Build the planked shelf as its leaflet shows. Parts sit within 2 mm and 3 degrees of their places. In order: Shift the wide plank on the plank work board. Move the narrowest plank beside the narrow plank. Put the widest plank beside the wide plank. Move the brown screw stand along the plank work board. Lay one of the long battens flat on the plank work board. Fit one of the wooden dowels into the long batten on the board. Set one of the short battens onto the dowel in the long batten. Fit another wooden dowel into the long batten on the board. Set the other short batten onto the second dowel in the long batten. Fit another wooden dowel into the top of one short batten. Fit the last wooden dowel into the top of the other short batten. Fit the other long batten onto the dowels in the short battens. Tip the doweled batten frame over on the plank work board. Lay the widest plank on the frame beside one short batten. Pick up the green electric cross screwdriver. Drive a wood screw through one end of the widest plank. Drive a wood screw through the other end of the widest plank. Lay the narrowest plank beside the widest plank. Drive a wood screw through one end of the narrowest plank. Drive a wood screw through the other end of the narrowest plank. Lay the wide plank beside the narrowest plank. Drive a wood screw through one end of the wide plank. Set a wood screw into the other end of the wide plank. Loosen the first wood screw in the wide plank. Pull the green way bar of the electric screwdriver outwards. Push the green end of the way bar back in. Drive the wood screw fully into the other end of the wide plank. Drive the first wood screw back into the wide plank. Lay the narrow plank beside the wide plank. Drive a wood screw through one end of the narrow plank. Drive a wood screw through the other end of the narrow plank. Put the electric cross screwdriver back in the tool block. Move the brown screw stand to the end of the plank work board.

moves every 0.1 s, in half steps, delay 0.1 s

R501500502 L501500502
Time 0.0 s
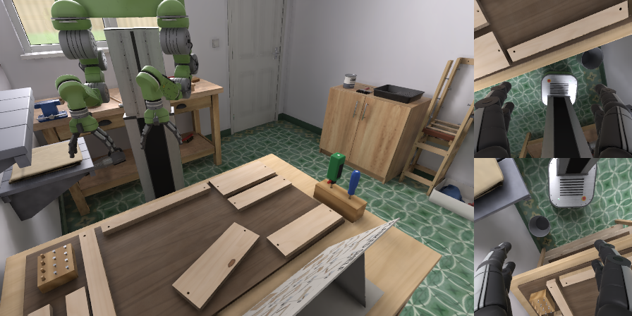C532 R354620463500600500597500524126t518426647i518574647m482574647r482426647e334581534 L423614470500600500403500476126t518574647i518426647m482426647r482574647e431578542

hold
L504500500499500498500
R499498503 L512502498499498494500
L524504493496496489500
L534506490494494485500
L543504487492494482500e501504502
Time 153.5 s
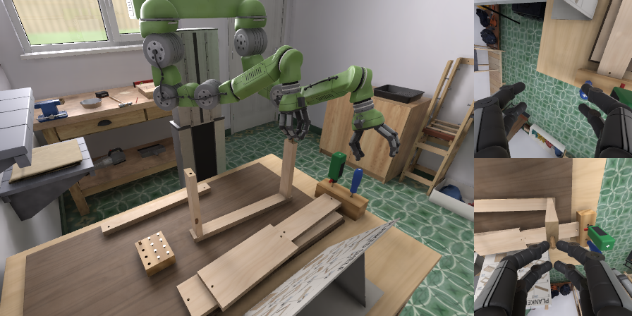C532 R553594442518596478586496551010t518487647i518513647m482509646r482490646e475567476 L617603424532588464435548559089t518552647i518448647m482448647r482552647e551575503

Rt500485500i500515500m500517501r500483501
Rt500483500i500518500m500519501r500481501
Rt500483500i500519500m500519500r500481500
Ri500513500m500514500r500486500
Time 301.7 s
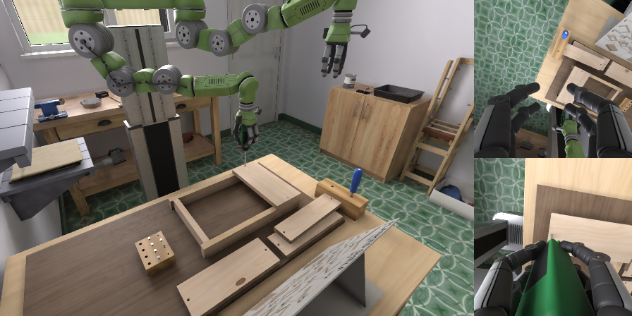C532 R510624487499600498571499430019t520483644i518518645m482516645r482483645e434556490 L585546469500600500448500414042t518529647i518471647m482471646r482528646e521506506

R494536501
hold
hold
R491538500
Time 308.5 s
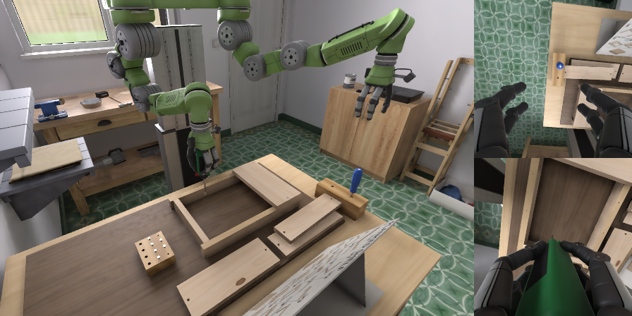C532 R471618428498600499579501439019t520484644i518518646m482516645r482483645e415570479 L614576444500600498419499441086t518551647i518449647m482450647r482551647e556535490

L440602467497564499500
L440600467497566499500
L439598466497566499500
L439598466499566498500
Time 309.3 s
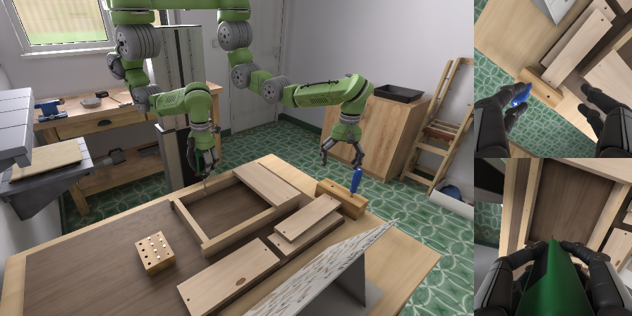C532 R471618428499600499579501439019t520484644i518518646m482516645r482483645e415571479 L589617429499600497404500529086t518551647i518449647m482450647r482551646e540566488

L440598463502556499500
L438598464502552499500
L439596466501548497500
L445588469499540498500
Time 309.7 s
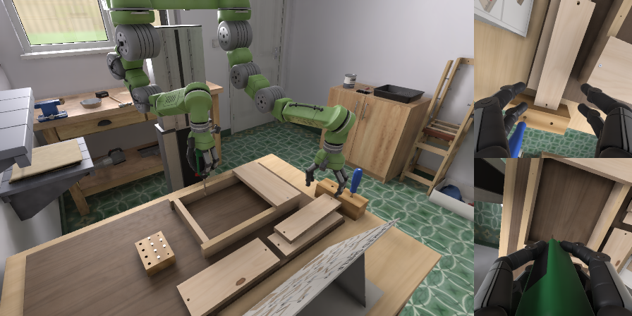C532 R471618428499600499579501439019t520484644i518518646m482516645r482483645e415571479 L577638422499600500423500563086t518551647i518449647m482450647r482551646e533575485

L453576474499530498500
L462558482500520500500
L471542489500514500500
L485522495
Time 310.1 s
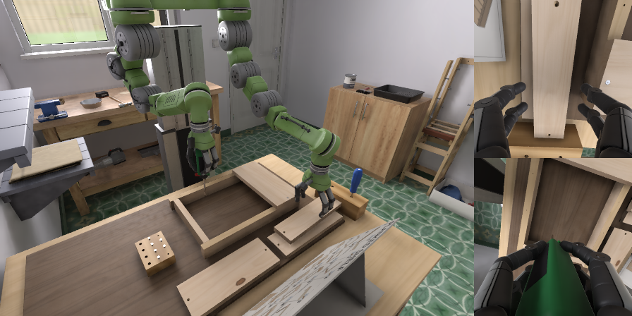C532 R471618428499600499579501439019t520484644i518518646m482516645r482483645e415571479 L568653417500600501437499577086t518551647i518449647m482450647r482551646e529578482

hold
L498498501
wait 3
L501498502
L504498502
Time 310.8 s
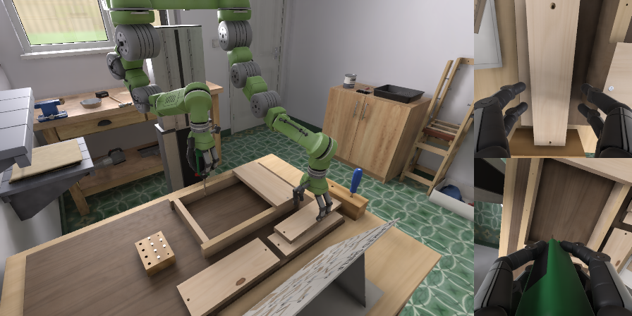C532 R471618428499600499579501439019t520484644i518518646m482516645r482483645e415571479 L567655416500600500438500579086t518551647i518449647m482450647r482551646e529579482

hold
hold
hold
L503514501e507478492
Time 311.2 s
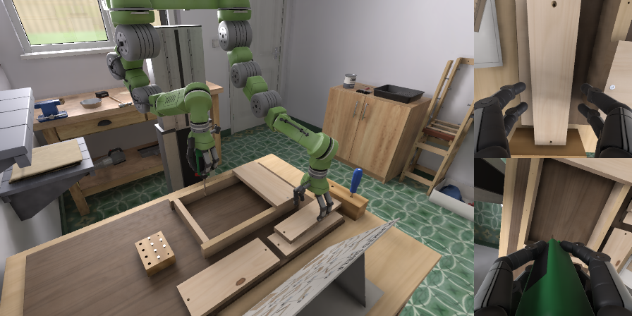C532 R471618428499600499579501439019t520484644i518518646m482516645r482483645e415571479 L568655416500600500438500578086t518551647i518449647m482450647r482551646e529578481

L504532500499502498500
L502540499
L500538500
L500520500
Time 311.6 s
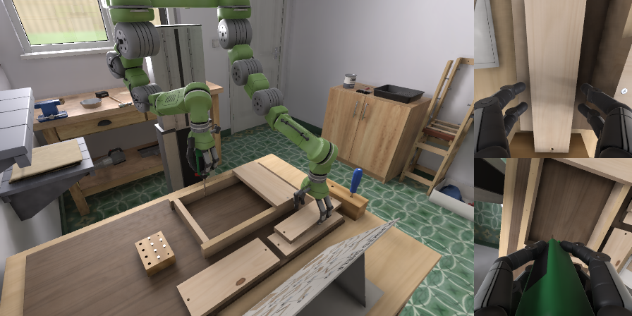C532 R471618428499600499579501439019t520484644i518518646m482516645r482483645e415570479 L568661416500600500439500579086t518551647i518449647m482450647r482551646e530575479

hold
hold
hold
L498498504
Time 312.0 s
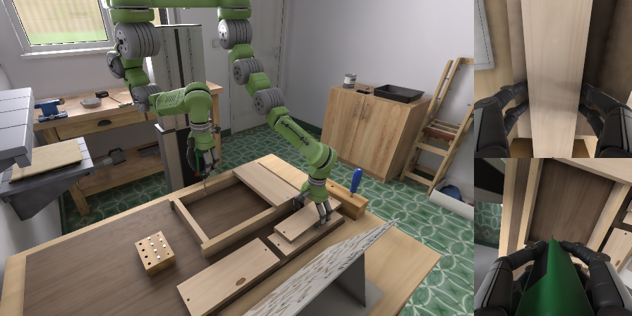C532 R471618427499600499579501439019t520484644i518518646m482516645r482483645e415570479 L569663415500600500439500579086t518551647i518449647m482450647r482551646e531575478

Lt500497500i500503500m500503500r500497500
Lt500494500i500505500m500505500r500495500
Lm500505500r500495500
Li500505500m500505500r500495500
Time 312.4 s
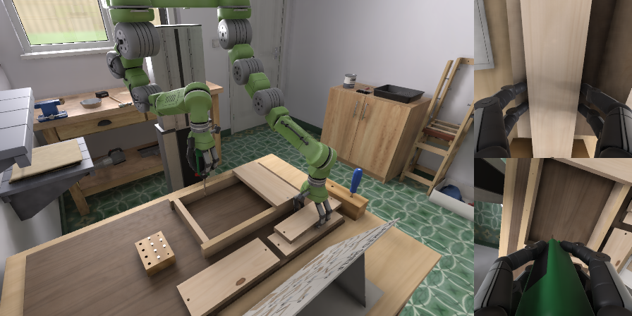C532 R471618428499600499579501439019t520484644i518518646m482516645r482483645e415570479 L569663415500600500439500579081t518548647i518451647m482452647r482549646e531575478

Lt500503500i500505500m500505500r500495500
Li500505500m500501500r500499500
Lt500484499i500525497m500525497r500474497
Lt500464493i500549485m500549485r500450485
Lt500452483i500564468m500564468r500433468
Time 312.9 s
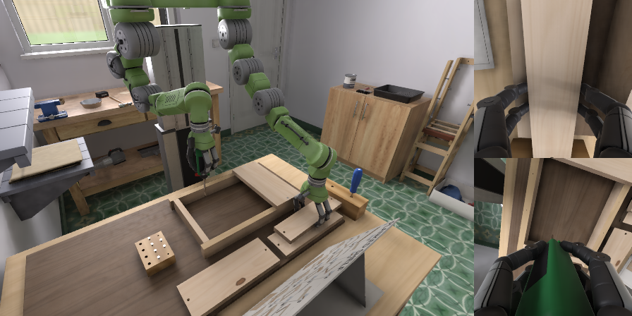C532 R471618428499600499579501439019t520484644i518518646m482516645r482483645e415570479 L569663415500600500439500579074t518546647i518457647m482457647r482546646e531575478

hold
Lt500454484r500435469
Lr500436469
Lt500455485
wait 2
R498498504493500492500 L498472501
R498498504486500483500e471534526 L495446503498496501500
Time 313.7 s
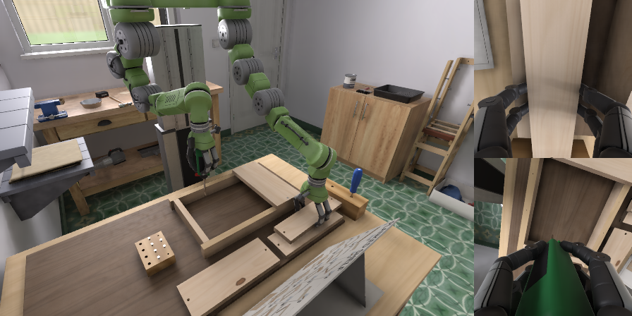C532 R471618427499600499579500439019t520484644i518518646m482516645r482483645e415570479 L569663415500600500439500579070t519544646i518457646m482457646r482544646e531575478

R494498506477500472500e451556544 L482418508497480499500
R492498507470500464500e439566555 L457408518499462498500e483508519
R491498508469498462500e436560562 L427414525499446498500
R494496506471498466500 L403434532497436499500
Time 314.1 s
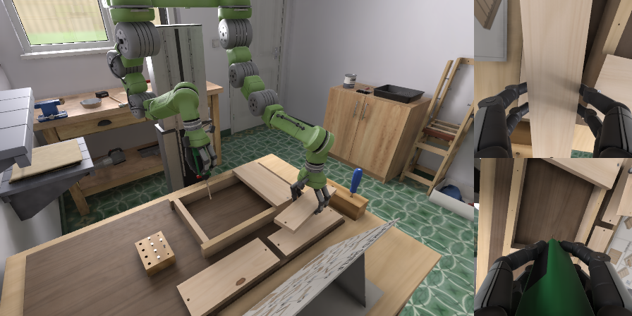C532 R471619428519597482577474441019t520483644i518518646m482516645r482483645e406580487 L563647417501600499426501567070t519544646i518457646m482457646r482544646e526578484

R495498503477500472500 L386460538497432499500
R497496502484500479500 L385474536497430499500
R499498503491500489500 L382490540499430503500
L383498541500430504500
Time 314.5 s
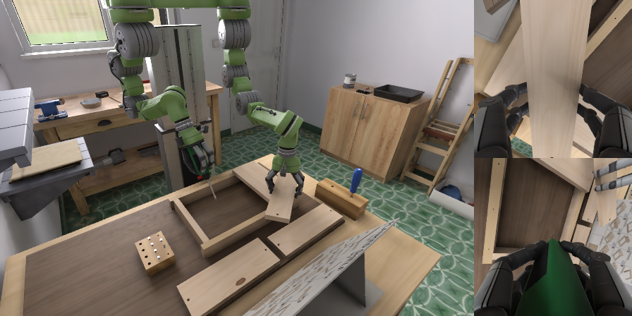C532 R470618428536588469570452447019t520483644i518518646m482516645r482483645e395585498 L541640424504600497403504525070t519544646i518457646m482457646r482544646e513582497

L382506544500430504500
L386512546502430503500
L390518549502432503500
L400524548503434505500
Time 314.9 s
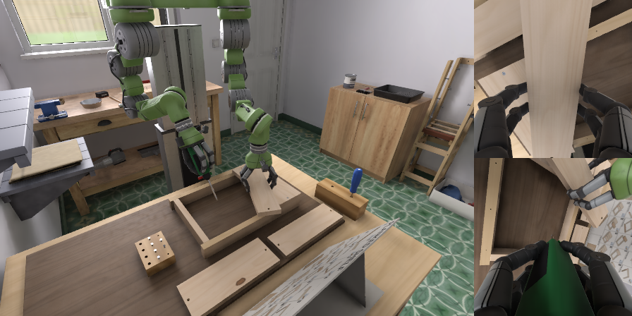C532 R471619428537588468570452447019t520483644i518518646m482516645r482483645e394585499 L518641433503600498403502477070t519544646i518457646m482457646r482544646e503583509

L422534540503444505500
L447540528502458503500
L472546516501476502500
L490542506
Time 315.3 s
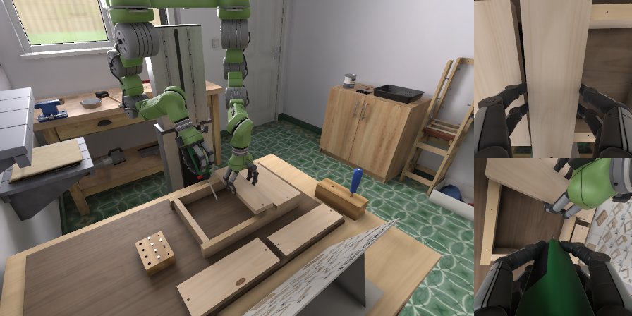C532 R470618428537588468570452447019t520483644i518518646m482516645r482483645e394585499 L504648440501600500417501444070t519544646i518457646m482457646r482544646e500584516

L499526503
hold
hold
hold
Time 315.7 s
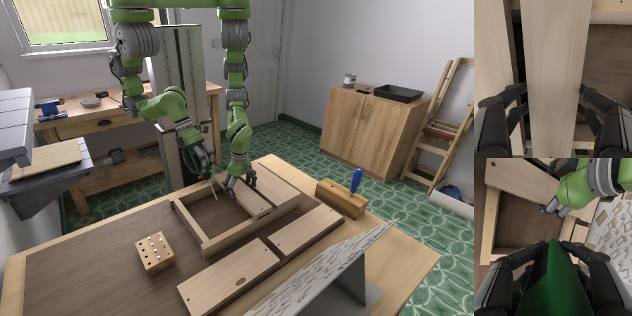C532 R471619428537588469570452447019t520483644i518518646m482516645r482483645e394585499 L503653440501600501418501443070t519544646i518457646m482457646r482544646e499585517

hold
hold
R502496503
R504496502
hold
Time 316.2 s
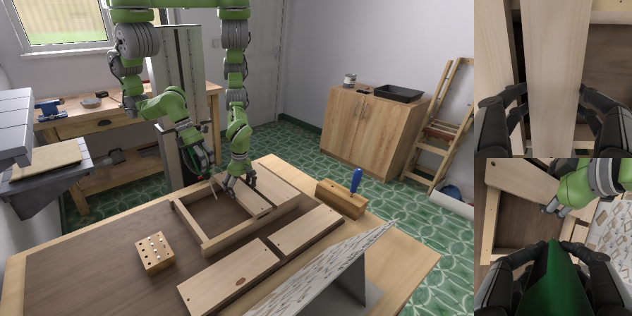C532 R471618428537588468570452447019t520483644i518518646m482516645r482483645e394585499 L503653440501600500418501443070t519544646i518457646m482457646r482544646e499585517

hold
hold
L499504503
L501510502501498502500
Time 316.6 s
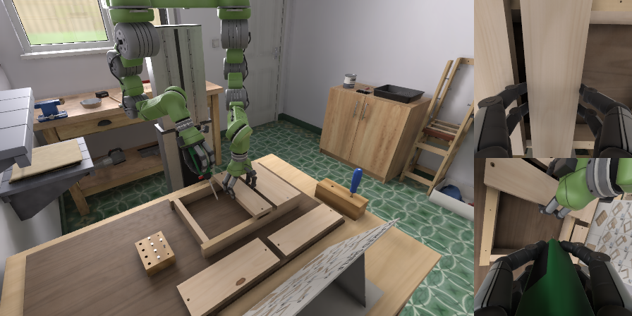C532 R471618428537588468570452447019t520483644i518518646m482516645r482483645e394585498 L503653440501600500418501443070t519544646i518457646m482457646r482544646e499585517

L501512502
L501512502
L499508503
hold
